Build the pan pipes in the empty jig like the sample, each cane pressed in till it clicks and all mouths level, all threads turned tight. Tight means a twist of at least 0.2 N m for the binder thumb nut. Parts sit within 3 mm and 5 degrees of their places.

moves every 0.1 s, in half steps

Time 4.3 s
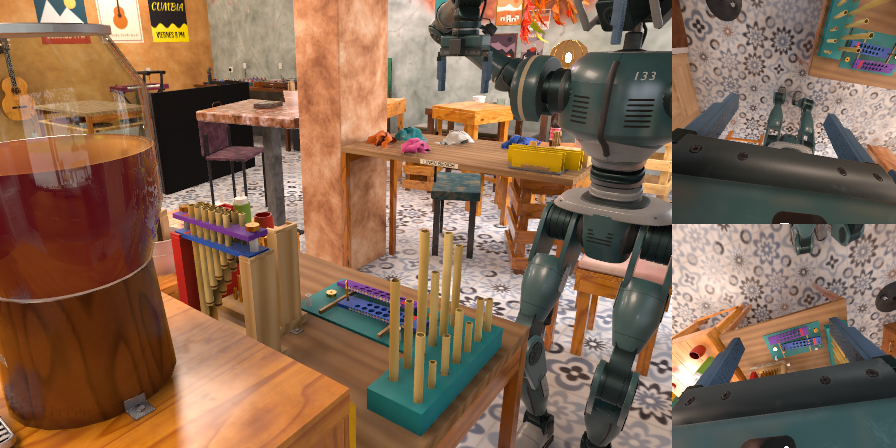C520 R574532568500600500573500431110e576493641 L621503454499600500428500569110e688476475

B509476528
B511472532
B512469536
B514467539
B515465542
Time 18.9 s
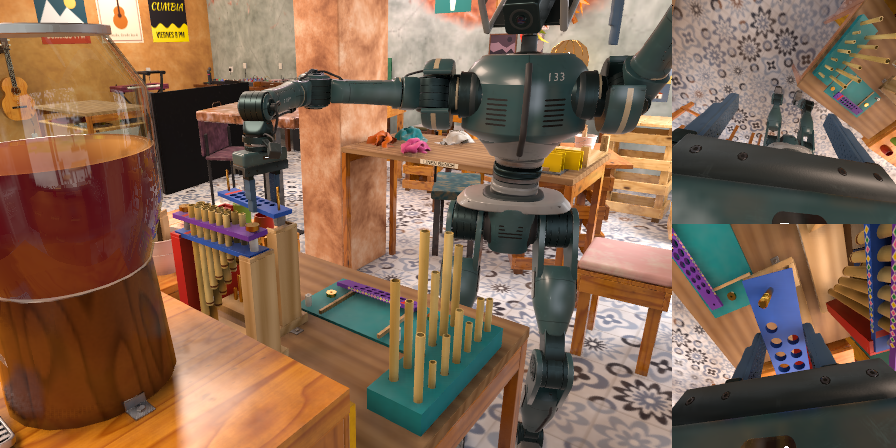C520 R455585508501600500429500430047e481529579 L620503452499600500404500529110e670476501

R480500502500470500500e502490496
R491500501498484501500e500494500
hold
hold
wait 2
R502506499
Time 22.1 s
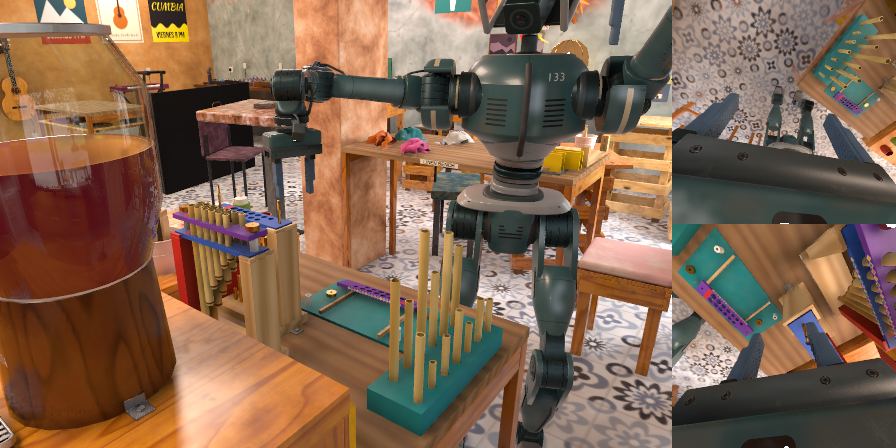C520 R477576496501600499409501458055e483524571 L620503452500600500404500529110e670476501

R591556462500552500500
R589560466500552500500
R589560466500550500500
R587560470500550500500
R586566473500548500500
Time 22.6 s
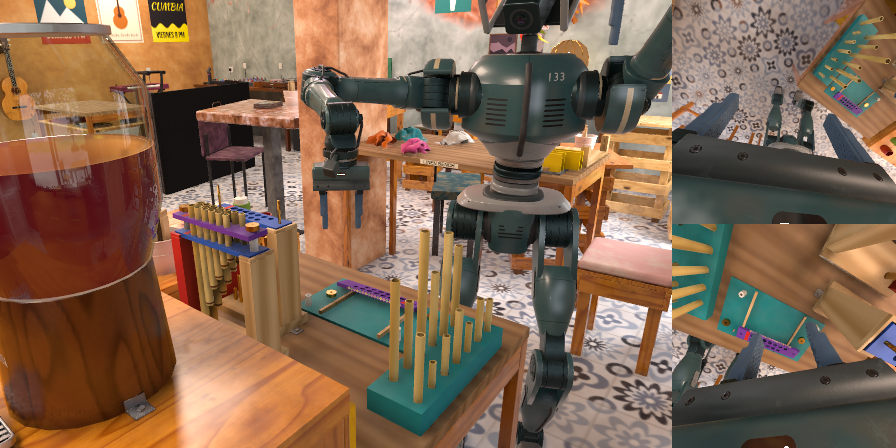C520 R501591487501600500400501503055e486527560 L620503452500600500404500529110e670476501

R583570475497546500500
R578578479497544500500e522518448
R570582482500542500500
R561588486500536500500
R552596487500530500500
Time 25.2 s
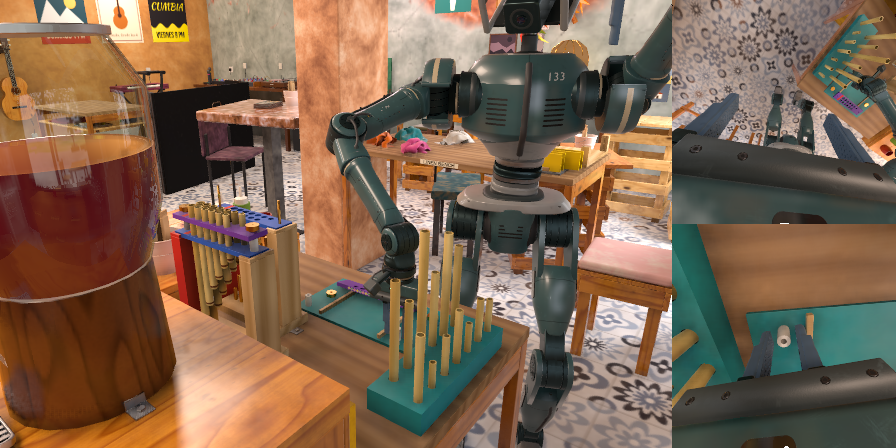C520 R527649480500600500415500553027e501551537 L620503452499600500404500529110e670476501

hold
R500500500500500500497
hold
R500500500500500500497
hold
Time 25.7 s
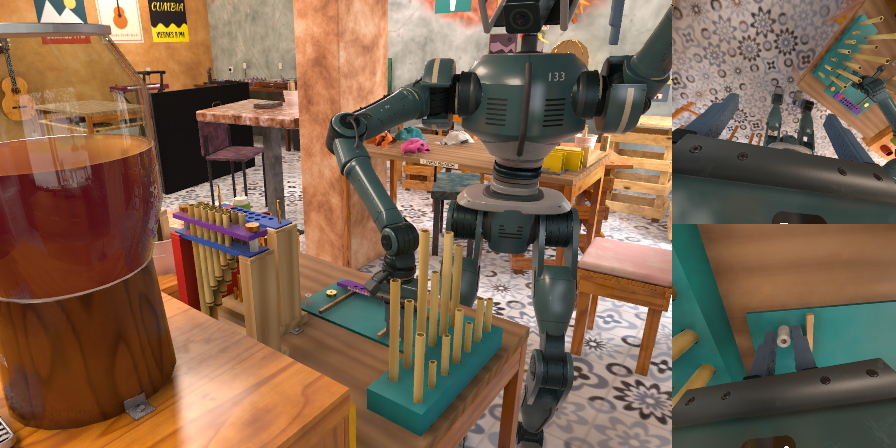C520 R527649480500600500415500553021e501551537 L620503452499600500404500529110e670476501

R500500500500500500497
hold
R500500500500500500497
hold
R500500500500500500497
hold
R500496500500500500497
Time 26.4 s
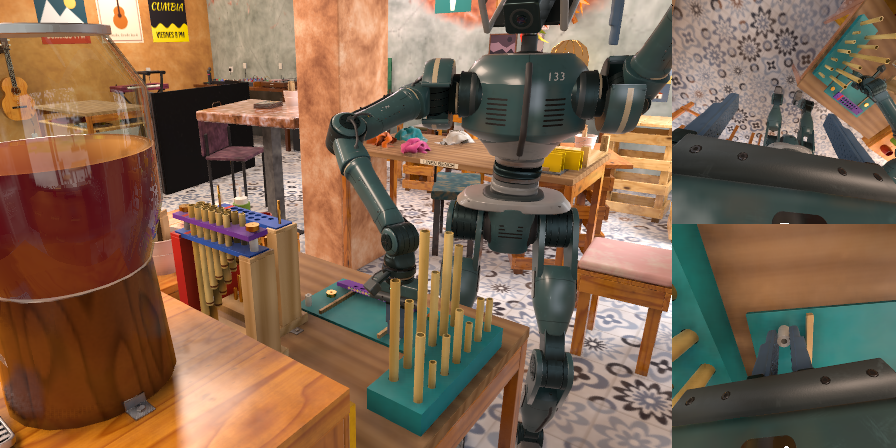C520 R527649480500600500415500553015e501551537 L620503452499600500404500529110e670476501

R500482500
R500462500
R500432500
R500406500
R500392500
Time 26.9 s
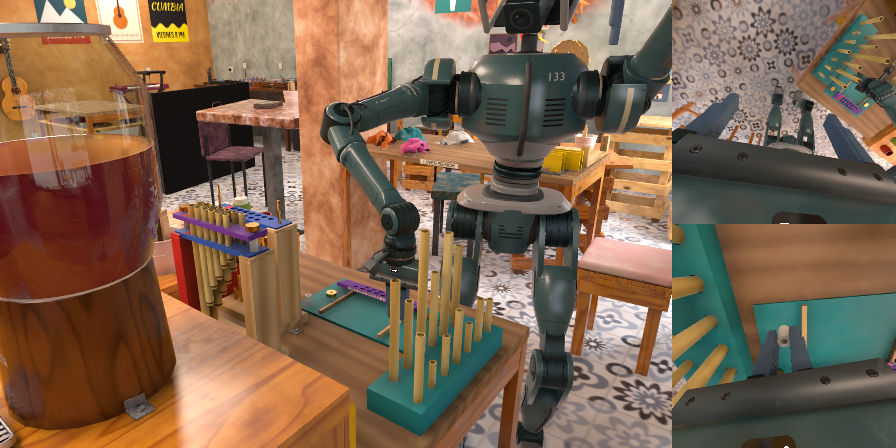C520 R527635480500600500415500553015e497544539 L620503452499600500404500529110e670476501

R501386502502500499500
R501388502e483444517
R500386500e488440518
R496388501
R490388503502502499500
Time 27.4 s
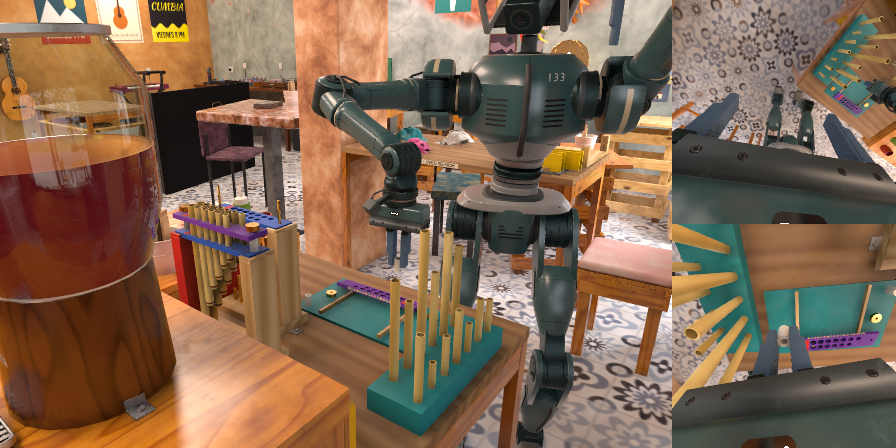C520 R527605481500600500415500552015e493529545 L620503452500600500404500529110e670477501

R476390505500506500500
R463396510500508500500
R444408515502510499500
R429422521502512499500
R413440526500516500500
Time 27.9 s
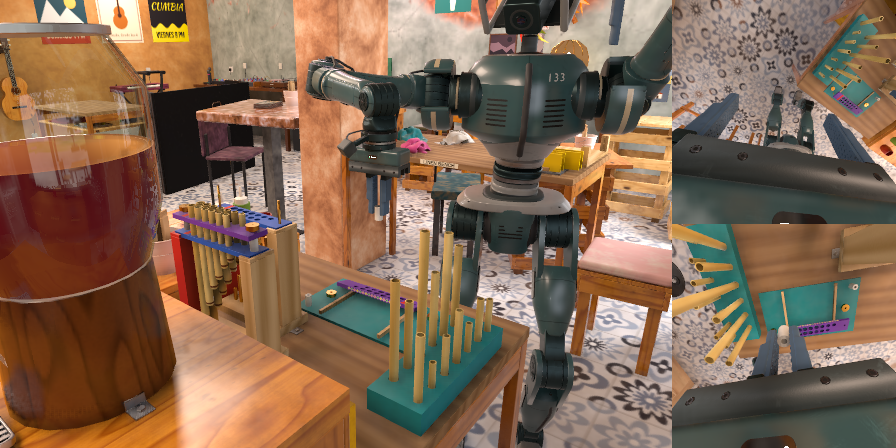C520 R517581483501600500418501558015e489521554 L620503452499600500404500529110e670477501

R402456531500516500500
R398474536500518500500e481500553
R394486541500518500500e482504554
R395496543500518500500e486506549
R395500545501518502500
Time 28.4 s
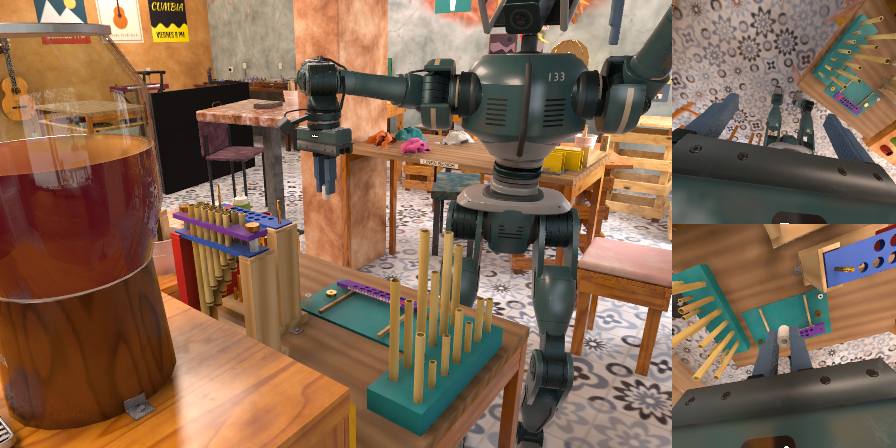C520 R488572493501600499429502571015e484521569 L620503452499600500404500529110e670476501

R396500547501518502500
R398500550500518500500
R398500553500518500500
R402500555501518502500
R404500559501518502500
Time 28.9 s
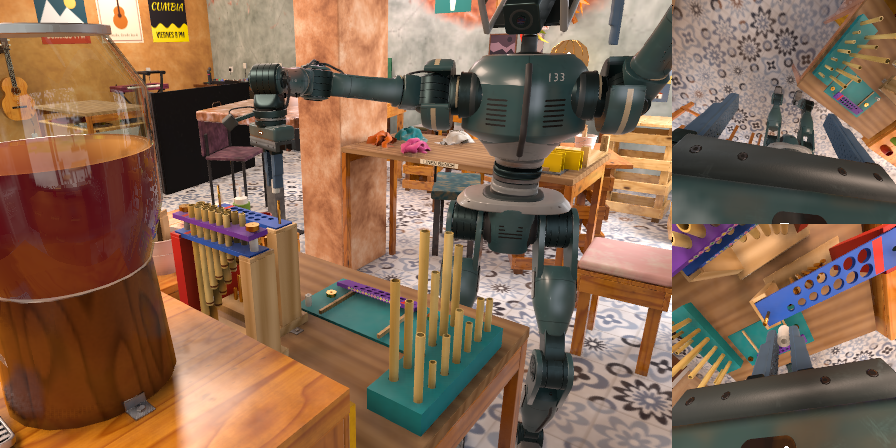C520 R461572507501600499442501582015e482525578 L620503452499600500404500529110e670476501

R404500561500518500500
R405500563500516500500
R408500563501516502500
R410498567501518502500e501496504
R417498566500516500500e502492499
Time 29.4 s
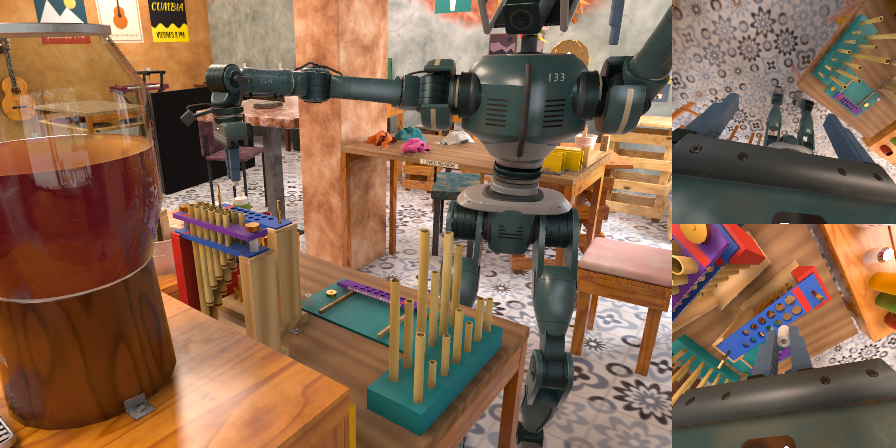C520 R436572523501600499456501590015e482526582 L620503452499600500404500529110e670476501

R439498549498512501500
R460500531500508503500
R480500514
R493500505
hold
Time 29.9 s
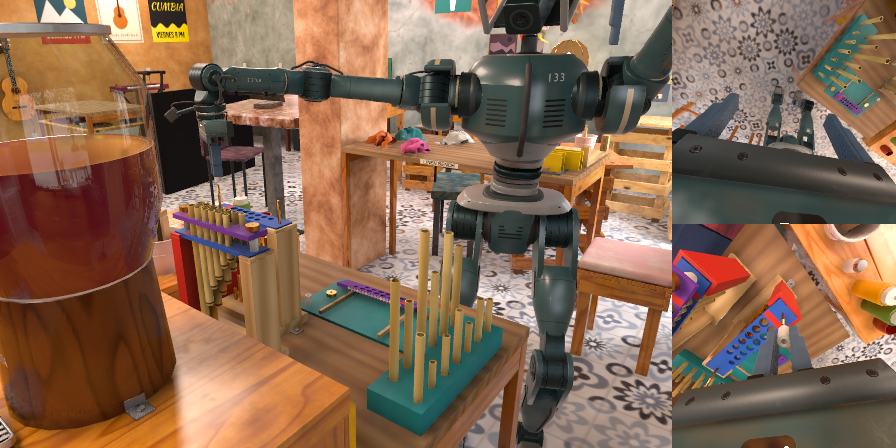C520 R426572531501600499462501592015e482525581 L620503452499600500404500529110e670476501

hold
hold
hold
R500500497
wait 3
R499508498
R497518500
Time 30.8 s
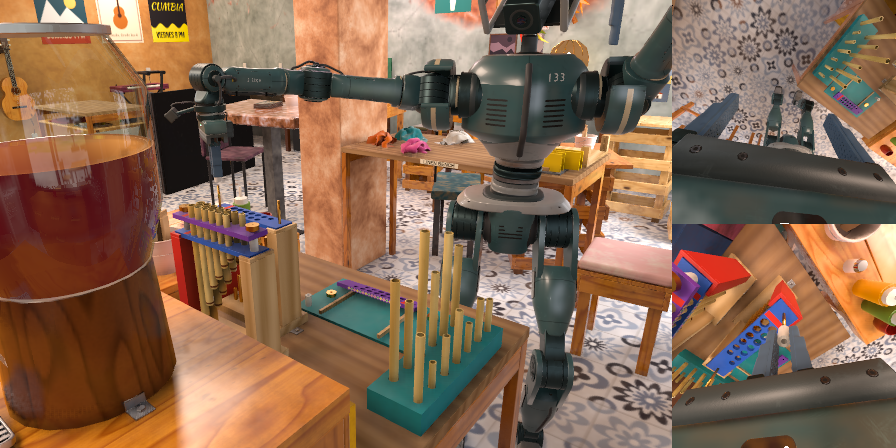C520 R426573531501600499462502592015e482525581 L620503452499600500404500529110e670476501

R497524500
R500530500
R500544500
R500554500
R500552500
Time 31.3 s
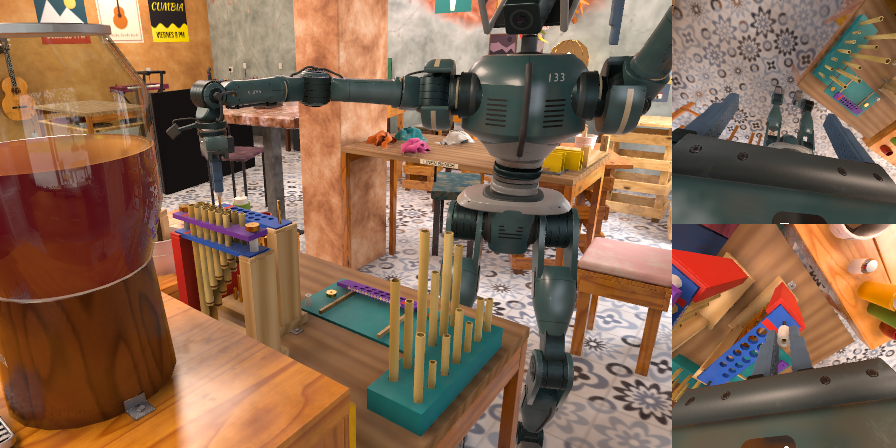C520 R426583531501600499462501592015e481529581 L620503452499600500404500529110e670476501

R500538500
R500520500500500500500
hold
hold
hold
R500500500500500500517
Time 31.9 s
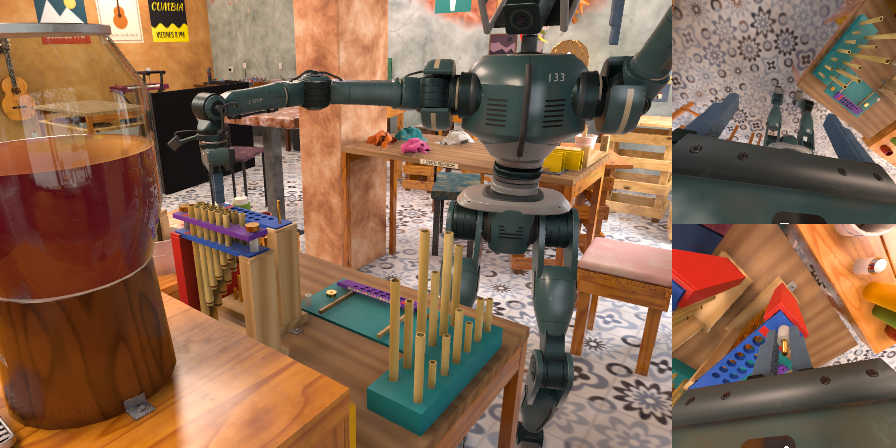C520 R426588531501600499462501592015e481530581 L620503452499600500404500529110e670476501

hold
hold
hold
hold
hold
R498492501
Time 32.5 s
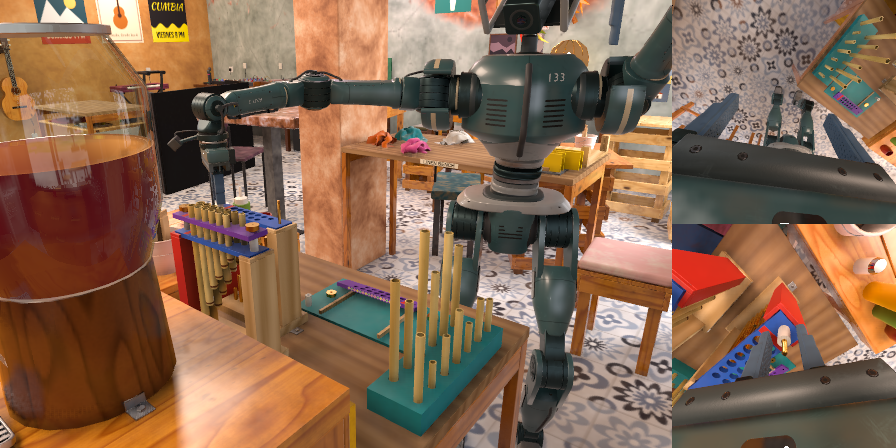C520 R426588531501600499462501592032e481530581 L620503452499600500404500529110e670476501

R500474500
R502452499500498500500
R503434498500494500500
R509438496500480500500
R520458493502460499500
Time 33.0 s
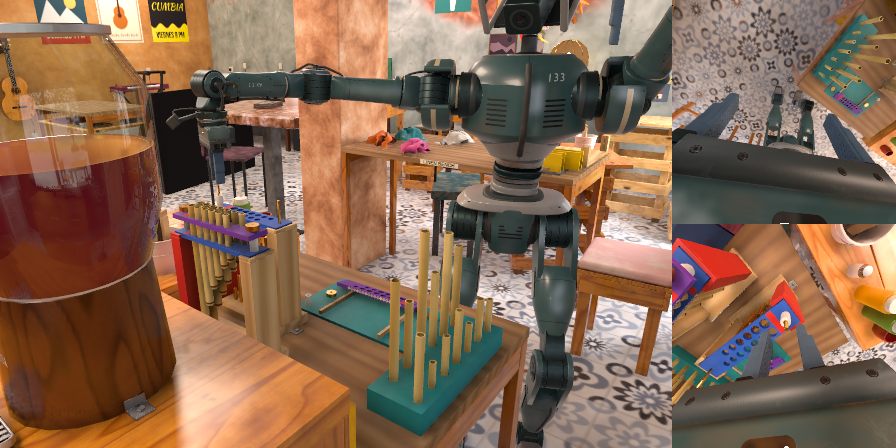C520 R427574530501600499452501588032e482527581 L620503452499600500404500529110e670476501

R529480492502442499500
R535496490500430500500
R536508489500426500500
R536512489500426500500
R538514488499426498500
